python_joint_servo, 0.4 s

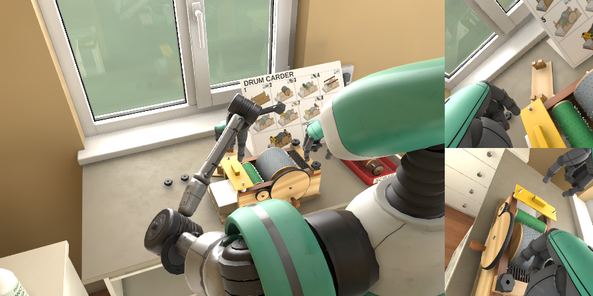R joints 69 58 -65 102 100 -66 -38, 472 -162 1014, 1 -1 -100, 25 97 -1, 29, tips 15 16 126, 15 78 127, 6 44 85, -10 40 66, -22 39 59. L joints 56 22 -45 102 26 -99 46, 542 73 1053, -1 3 -100, -100 -1 1, 35, tips 15 -12 124, 15 -81 125, 7 -43 74, -10 -41 66, -21 -39 60. Torso joints 320. Base. Camera -215 331 1655, 77 -22 -59, -31 -95 -5
right.servo_j([1.203, 1.014, -1.141, 1.782, 1.740, -1.158, -0.667])
right.gripper.move(0.029)
right.move_thumb(0.015, 0.016, 0.126)
right.move_index(0.015, 0.078, 0.127)
right.move_middle(0.006, 0.044, 0.085)
right.move_ring(-0.010, 0.040, 0.066)
right.move_little(-0.022, 0.039, 0.059)
left.servo_j([0.985, 0.379, -0.781, 1.781, 0.460, -1.736, 0.800])
left.gripper.move(0.035)
left.move_thumb(0.015, -0.012, 0.124)
left.move_index(0.015, -0.081, 0.125)
left.move_middle(0.007, -0.043, 0.074)
left.move_ring(-0.010, -0.041, 0.066)
left.move_little(-0.021, -0.039, 0.060)
torso.move(0.320)
base.move(0.000, 0.000, 0.000)

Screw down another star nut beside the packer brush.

right.gripper.move(0.096)
right.move_thumb(0.015, -0.011, 0.123)
right.move_index(0.023, 0.104, 0.125)
right.move_middle(0.006, 0.100, 0.125)
right.move_ring(-0.010, 0.041, 0.066)
right.move_little(-0.021, 0.039, 0.059)
left.move_thumb(0.015, -0.013, 0.124)
left.move_index(0.015, -0.080, 0.125)
